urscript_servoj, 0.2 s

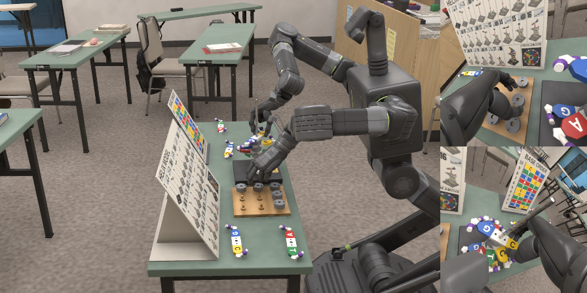R joints 129 19 -109 120 80 -92 132, 443 -60 158, 2 3 -100, 84 -54 0, 22, tips 15 27 125, 24 64 125, 6 64 125, -10 43 56, -22 42 51. L joints 115 33 -120 131 48 -83 147, 463 116 60, 18 -24 -95, -81 -59 0, 45, tips 15 -17 125, 24 -76 126, 7 -77 126, -10 -40 66, -21 -39 60. Torso joints 174. Base. Camera 553 1537 821, 2 -91 -41, -100 -1 -3
servoj([2.2534, 0.3237, -1.8964, 2.1023, 1.4003, -1.6031, 2.3081]) # right
rq_move(197) # right
set_thumb([0.015, 0.027, 0.125]) # right
set_index([0.024, 0.064, 0.125]) # right
set_middle([0.006, 0.064, 0.125]) # right
set_ring([-0.010, 0.043, 0.056]) # right
set_little([-0.022, 0.042, 0.051]) # right
servoj([2.0091, 0.5835, -2.0875, 2.2786, 0.8319, -1.4515, 2.5720]) # left
rq_move(136) # left
set_thumb([0.015, -0.017, 0.125]) # left
set_index([0.024, -0.076, 0.126]) # left
set_middle([0.007, -0.077, 0.126]) # left
set_ring([-0.010, -0.040, 0.066]) # left
set_little([-0.021, -0.039, 0.060]) # left
set_torso([0.174])
set_base([0.000, 0.000, 0.0000])

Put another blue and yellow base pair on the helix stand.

servoj([2.2499, 0.3244, -1.8997, 2.1022, 1.3971, -1.6005, 2.3083]) # right
rq_move(193) # right
set_thumb([0.015, 0.026, 0.125]) # right
set_index([0.024, 0.065, 0.125]) # right
set_middle([0.007, 0.066, 0.124]) # right
set_ring([-0.010, 0.043, 0.055]) # right
set_little([-0.021, 0.042, 0.051]) # right
servoj([1.9482, 0.5845, -2.0827, 2.2653, 0.7786, -1.4630, 2.5759]) # left
rq_move(135) # left
set_middle([0.007, -0.077, 0.125]) # left
set_little([-0.022, -0.039, 0.060]) # left
set_torso([0.175])
set_base([0.000, 0.000, 0.0001])
